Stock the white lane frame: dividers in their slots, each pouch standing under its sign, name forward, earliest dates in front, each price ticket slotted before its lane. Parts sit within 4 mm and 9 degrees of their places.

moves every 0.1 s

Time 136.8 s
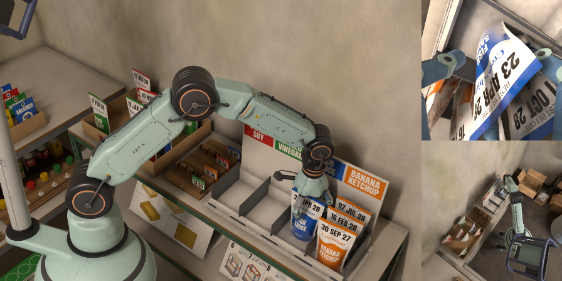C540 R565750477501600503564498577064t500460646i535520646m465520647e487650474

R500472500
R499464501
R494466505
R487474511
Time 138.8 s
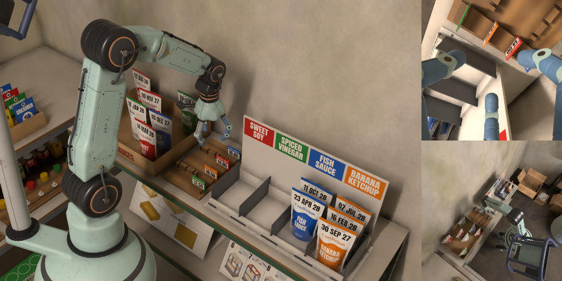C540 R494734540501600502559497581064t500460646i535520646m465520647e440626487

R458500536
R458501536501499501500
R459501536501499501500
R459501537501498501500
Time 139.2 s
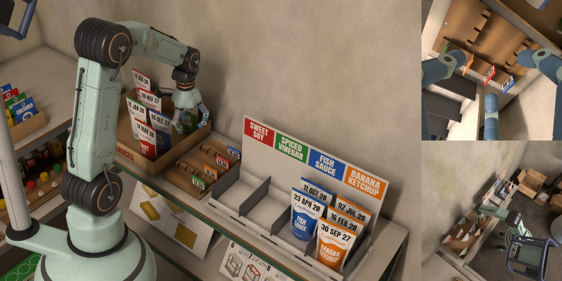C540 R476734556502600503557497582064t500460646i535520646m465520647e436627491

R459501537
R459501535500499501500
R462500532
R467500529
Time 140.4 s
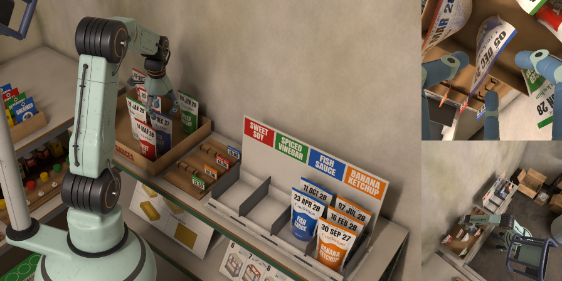C540 R453738576501600503556497583056t500464646i532518646m469518647e432631502

R501527500501499500500t500504500i496498500m505497500
R501530500t500504500i496498500m505497500
R500529499500500500500t500504500i496498500m505497500
R500522500t500504500i496497500m505497500
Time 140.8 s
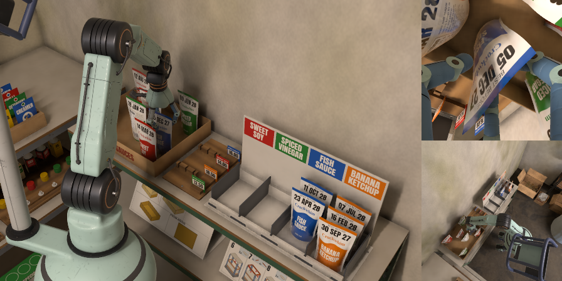C540 R453750576500600503555497583046t500469646i527516646m474515647e434634508

R500515500t500504500i496497500m505497500
R500507500t500504500i496498500m505497500
Rt500504500i496498500m505497500
R500500500t500504500i496498500m505497500
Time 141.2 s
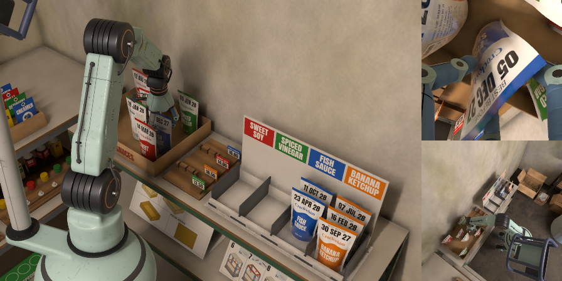C540 R453753576500600503555497583034t500474646i523513646m480511647e435635510

Rt500504500i496498500m505497500
Rt500504500i496498500m505497499
Rt500504500i496497500m505497499
Rt500505500i496497500m505497499
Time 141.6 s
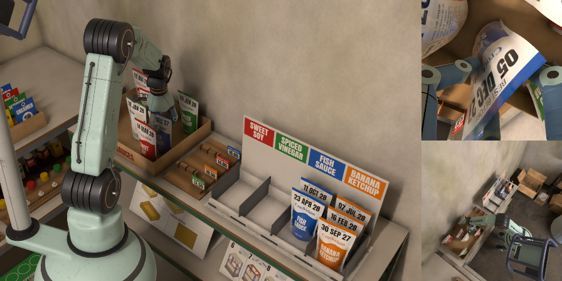C540 R453753576500600503555497583026t500477647i519511647m484509647e435635510

Rt500505500i496497500m505497500
Rt500506500i495497500m505497500
Rt500506499i495497499m506497499
Rt500507499i494496499m507496499
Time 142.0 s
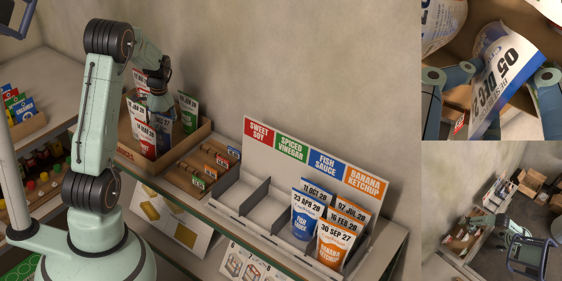C540 R453753576500600503555497583019t500481647i515509647m486508648e435635510

Rt500507499i495496499m507496498
Rt500502499i494496499m503498498
Ri494496499
Ri493496499
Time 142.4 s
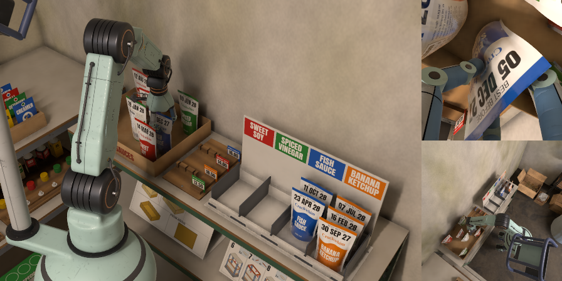C540 R453753576500600503555497583016t500481648i513508648m488507648e435635510

Ri493495499
Ri493495498
R500495500i496497498
R500488500t500507497i492495495m506496497
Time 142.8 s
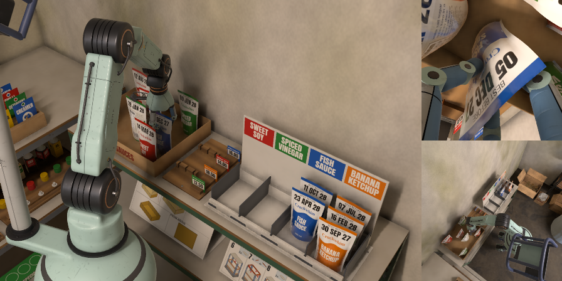C540 R453752576500600503555497583015t500480648i510507649m488507647e435635509

R500476500t500509496i490494493m509495495
R500463500
R501457499i491494495m508496496
R503461498
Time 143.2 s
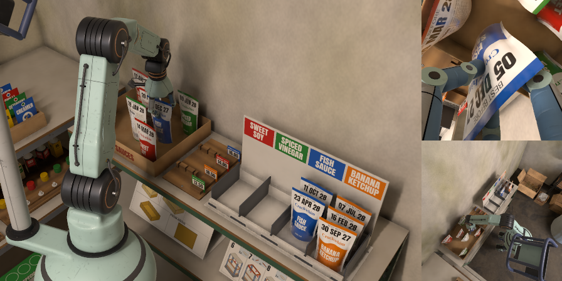C540 R454736576501600504555497583010t500483647i509506647m489506646e433631502

R511471490
R521481479
R529490470
R536495464
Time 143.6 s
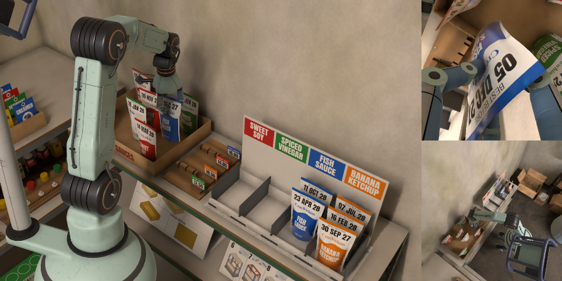C540 R464729566500600504555497583010t500483646i509505648m489505646e433627494

R538498461499501500500
R539499461
R539499461499501500500
R539499461499501500500
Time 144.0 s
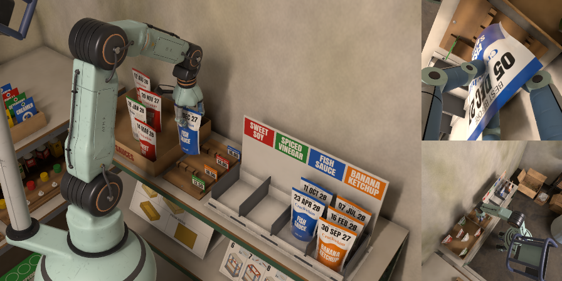C540 R480729548499600503557498582010t500483646i509505648m489505646e434625487

R539499461498501499500
R539500461498502499500
R539500460
R538499461499501500500
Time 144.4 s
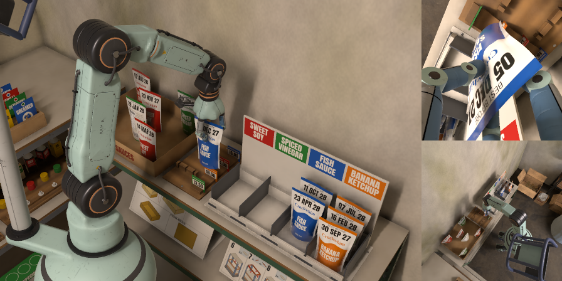C540 R497729531500600502558498581010t500483646i509505648m489505646e437625483

R539499461498501500500
R540499461498501500500
R539499461
R539500461499501500500
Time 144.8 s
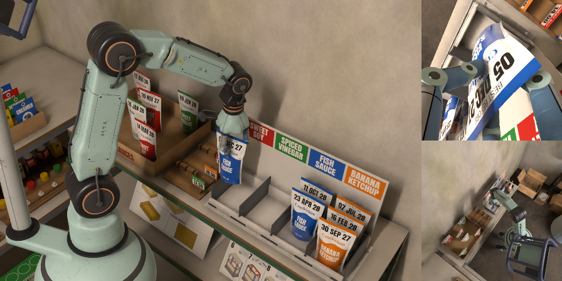C540 R514728513499600501559500581010t500483646i509505648m489505646e443626482

R539499461498502499500
R539499461
R539499461499501500500
R539500462499501500500
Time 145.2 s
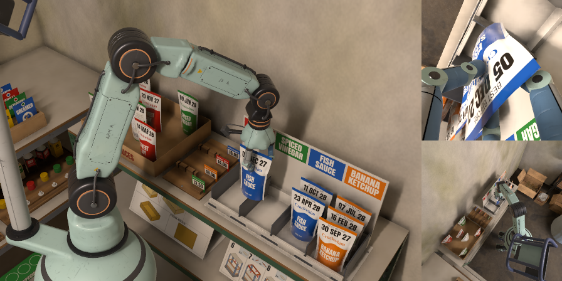C540 R531728496498600500561501579010t500483646i509505648m489505646e453629480

R540500461498501500500
R539499461
R539499461499501499500
R538499461
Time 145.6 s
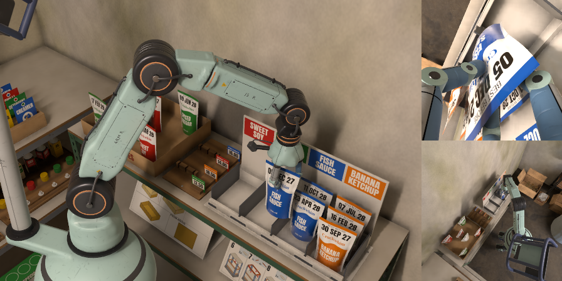C540 R548728478498600498562502578010t500483646i509505648m489505646e466634476

R533502466499501500500
R526506474
R517515483
R507526493
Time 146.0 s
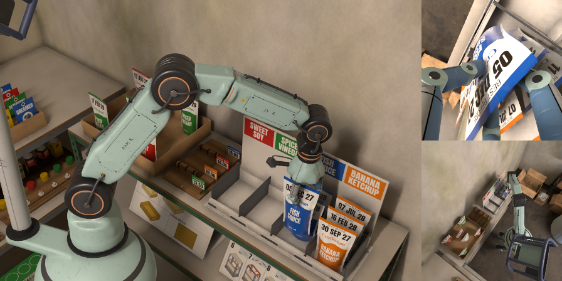C540 R558733468498600498563503578010t500484646i509505648m489505646e477640471

R501528499
R499523500
R499513500500500499500
hold
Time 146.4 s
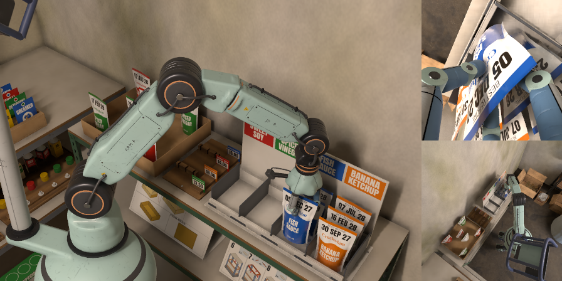C540 R558742468498600498562503578010t500484646i509505648m489505646e480643471

R500500500
hold
hold
hold
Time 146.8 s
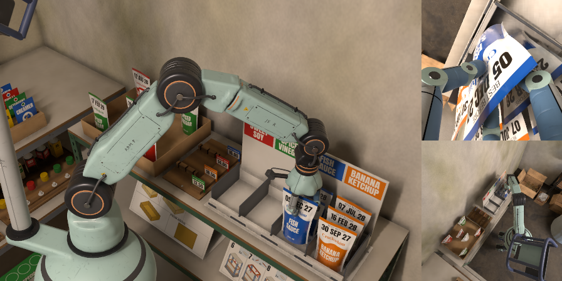C540 R558742468498600498562503578010t500484646i509505648m489505646e480643471

hold
hold
hold
hold
hold
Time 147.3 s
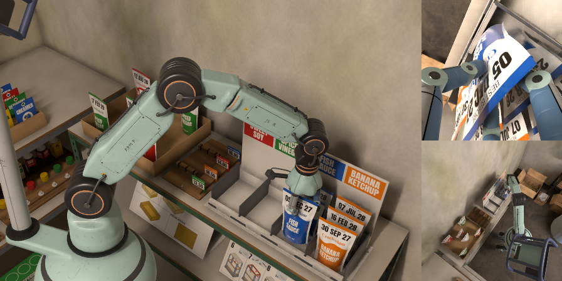C540 R558742468498600498563503578010t500484646i509505648m489505646e480643471

hold
R500503504500502500500
R501506507500504500500
R501510505500503500500
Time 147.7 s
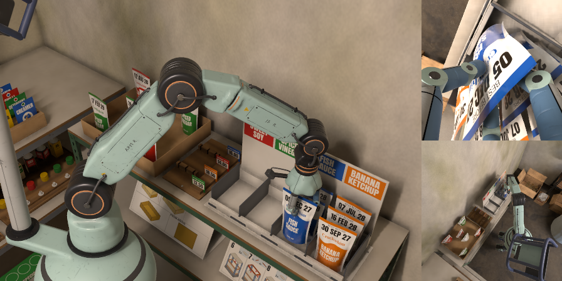C540 R558743470498600498565503576010t500484646i509505648m489505646e481643472

R500512501
R499512499
R498512498
R498511499
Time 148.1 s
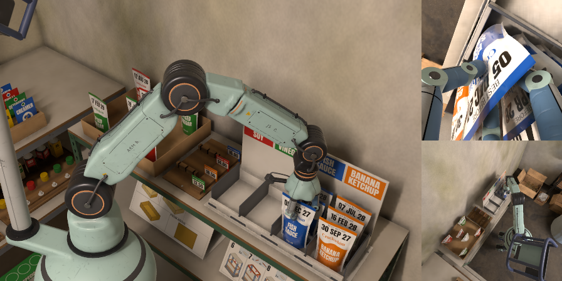C540 R558749470498600498565503576010t500484646i509505648m489505646e483645472

R499509500
R500507500
R500505500
R500502500
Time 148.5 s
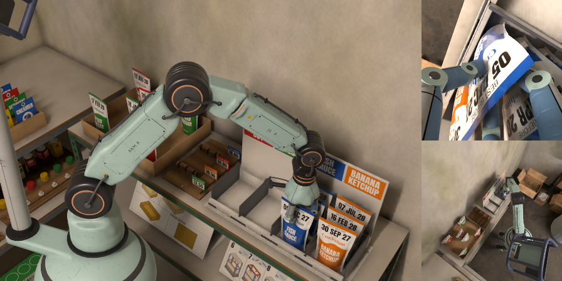C540 R558753469498600498565503576010t500484646i509505648m489505647e484646472

hold
R500500500
hold
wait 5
Rt500503499i494497496m505498497
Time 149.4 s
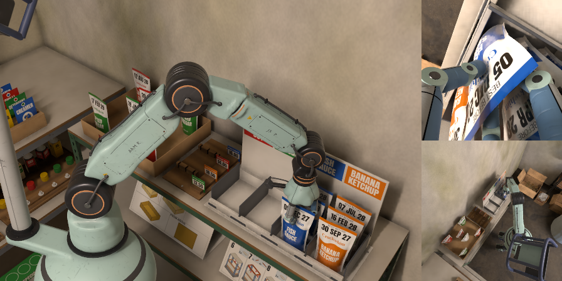C540 R558753470498600498565503576010t500484646i509505648m489505647e484646472

Rt500492500i507504499m494505500
Rt500481501i521512500m481512501
Rt500479500i524513500m478513500
Rt500484500i520511500m482510500
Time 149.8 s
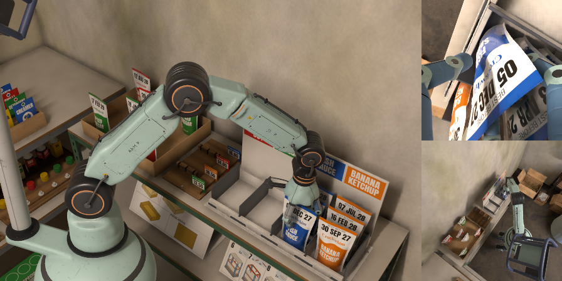C540 R558753470498600498565503576051t500464647i528516647m472517647e484646472

Ri510506499
Rt500498500
hold
R500496500
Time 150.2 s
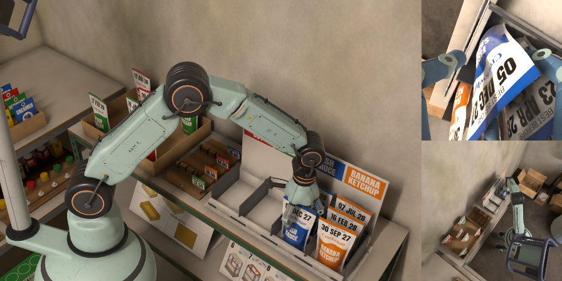C540 R558753470498600498565503576064t500460647i534520646m465520647e484646472

R500489500
R500478500
R500466500
R497464503
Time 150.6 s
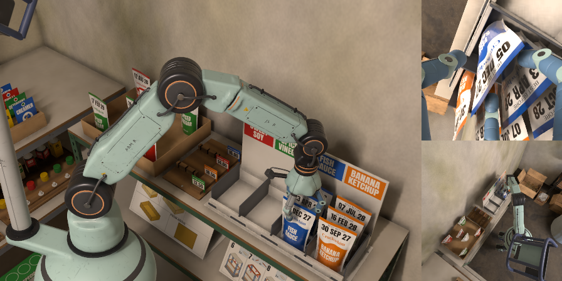C540 R557741470499600498566502575064t500460647i534520646m465520647e480643472

R491469507
R482478515
R470487524
R461494530
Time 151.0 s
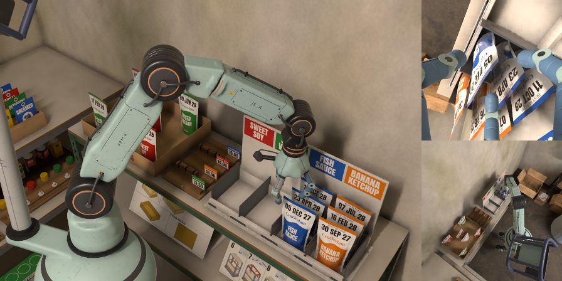C540 R547733478499600498566502576064t500460647i534520646m465520647e471636474

R457498533
R457500534501500500500
R457500534
R457500533502501501500
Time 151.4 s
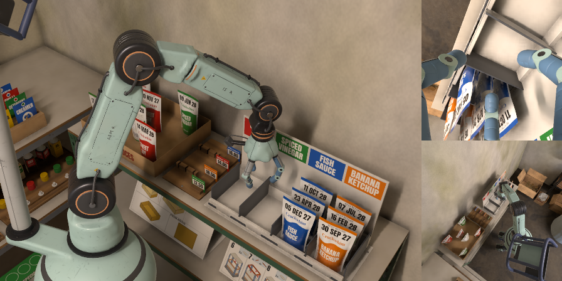C540 R529733493500600499566501575064t500460647i534520646m465520647e456629479

R456500534
R457500534502501500500
R458500534
R457500533502500500500
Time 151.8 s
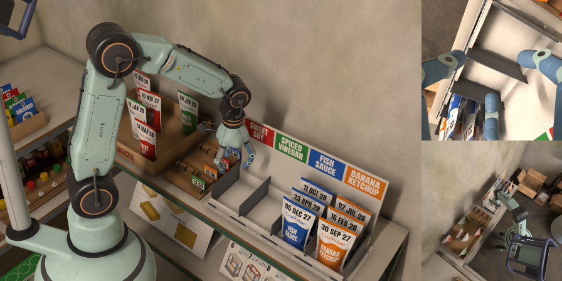C540 R510733508500600501567499575064t500460647i534520646m465520647e443625480

R456500534502500501500
R457500534502501501500
R457500534502501500500
R457500534
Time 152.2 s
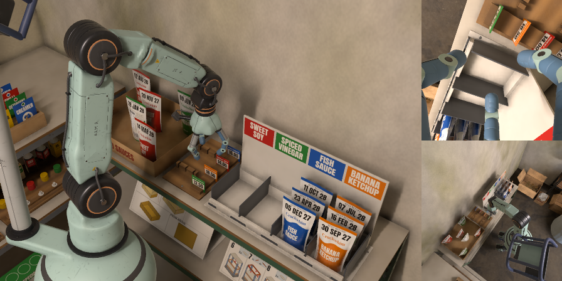C540 R491733523501600503567497574064t500460647i534520646m465520647e433623479

R457500534502500501500
R457501534503500501500
R457501534502501500500
R457500534502501500500
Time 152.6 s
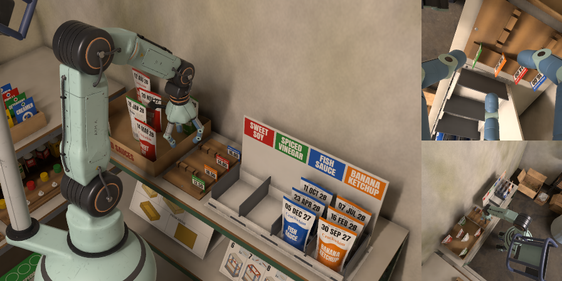C540 R472734538502600505568495573064t500460647i534520646m465520647e428622477

R457500535
R457500535502500501500
R457500535502500500500
R457501534502501500500
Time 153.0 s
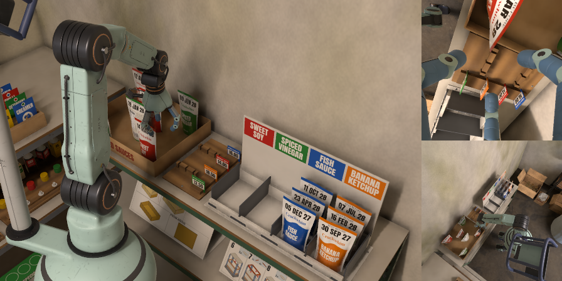C540 R453734553503600507568493573064t500460647i534520646m465520647e427623480

R458501535
R458500535502500501500
R457500536503500500500
R456501535
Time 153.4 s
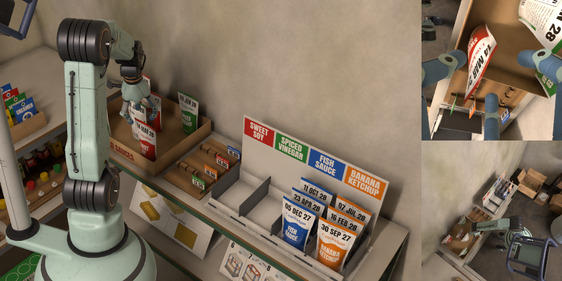C540 R434734568503599510569491572064t500460647i534520646m465520647e426625488

R456501535502501500500
R457501536
R457501535502500500500
R457501535
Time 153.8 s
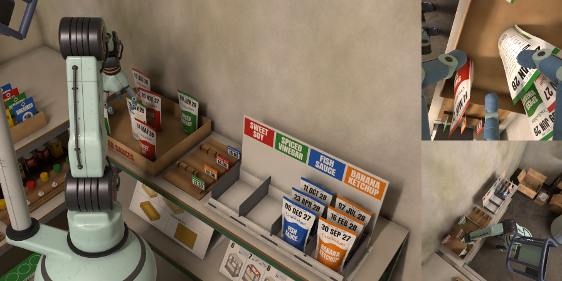C540 R415734583504599512569489571064t500460647i534520646m465520647e422629499

R456500535
R459500533501500501500
R463501530
R471501523
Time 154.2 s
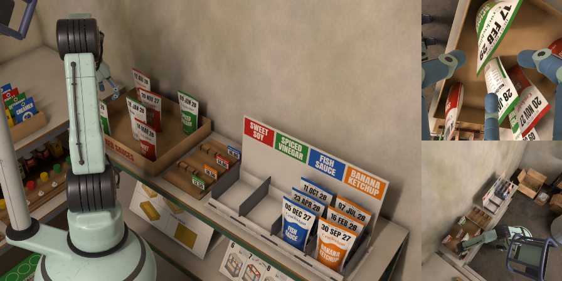C540 R398734597504599512569489571064t500460647i534520646m465520647e415636512

R481501515501500500500
R490500508
hold
hold
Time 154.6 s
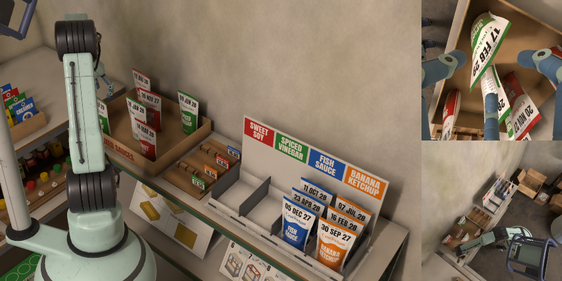C540 R395734600504599513569488571064t500460647i534520646m465520647e413638515

hold
R499505500t500505500i496497500m505497500
R498511501500499501500
R498520501500498501500t500505500
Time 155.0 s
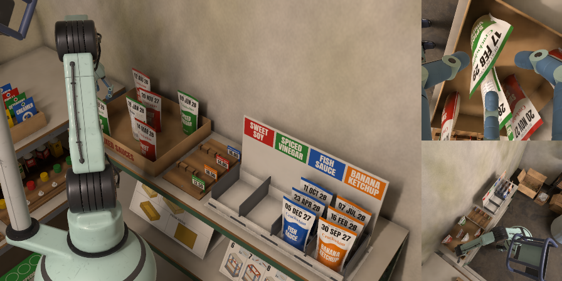C540 R394737601503599513569489572055t500465647i531518646m469518647e413639516

R498528501t500505500i496498500m505497500
R499531501501499500500t500505500i496498500m505497500
R500529500t500505500i496498500m505497500
R500522499t500505500i496498500m505497500
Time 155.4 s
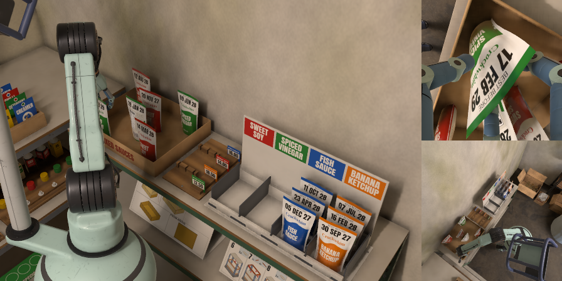C540 R394750601503599513568488572044t500471647i527516646m474515647e411642521

R500515500t500505500i496498500m505497500
R500507500t500505500i496498500m505497500
R500502500t500505500i496498500m505497500
Rt500505500i496498500m505497500
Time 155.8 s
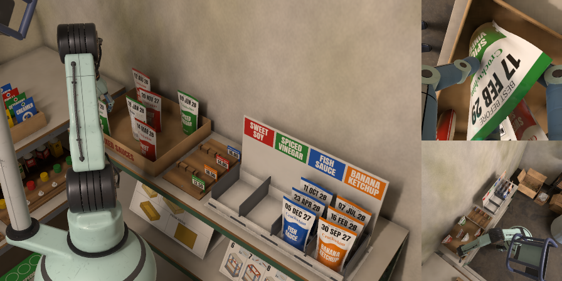C540 R394753601502599514568488572033t500477647i523513646m480512647e411644522

Rt500505500i496498500m505497500
Rt500506499i496497500m506497499
Rt500506499i496497500m506496499
Rt500506500i495497500m506496499
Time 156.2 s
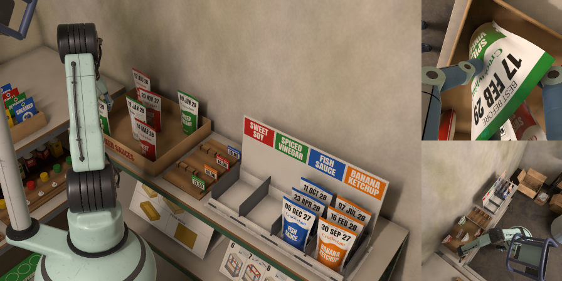C540 R394753601502599514568488572025t500481647i520512647m483510648e411644522

Rt500506500i495497500m506496499
Rt500507499i494497499m507496499
Rt500508499i493496499m507496499
Rt500503499i493496499m503498499
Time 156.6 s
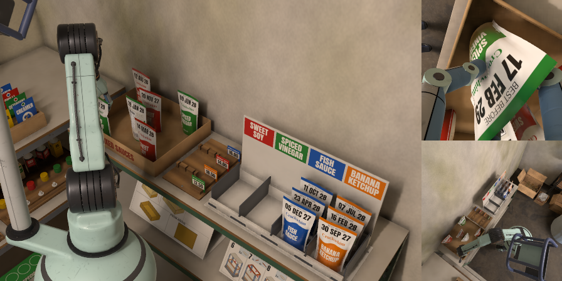C540 R394753601502599514568488572019t500484648i517511648m485509649e411644522

Ri493495499m502499498
Ri493495498
Ri493495498
Ri493495498
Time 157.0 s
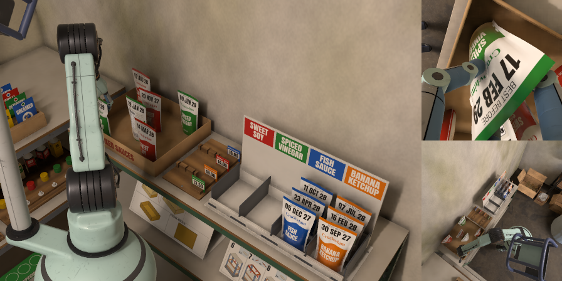C540 R394753601502599514568488572017t500483648i512508648m484509648e411644522

Ri493495499
Rt500505498i497497498m504498498
R500496500t500509496i493495495m508495496
R500489500t500510496i491494494m510494495
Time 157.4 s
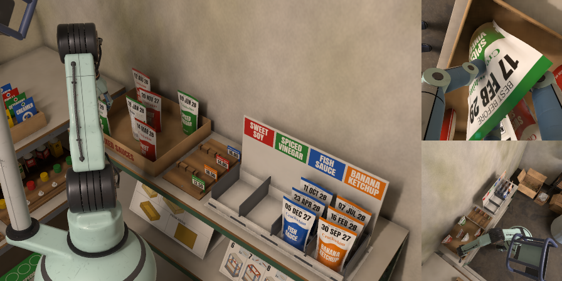C540 R394752601502599514568488572013t500484648i510507647m487508647e411643522

R501476500t500510496
R501462499
R502453498
R503447497
